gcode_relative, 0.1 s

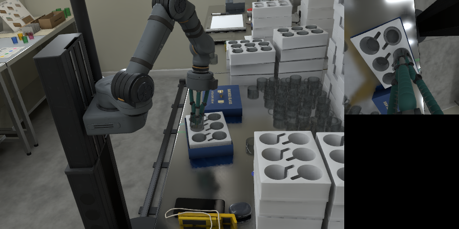R 333 91 97, -13 -18 -98, -87 -44 20, 18. Base. Camera 376 -1042 796, -11 86 -50, 99 6 -11

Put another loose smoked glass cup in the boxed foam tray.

G91 G1 X0.7 Y1.3 Z-2.3 A0.0 B0.0 C0.0 S23.0
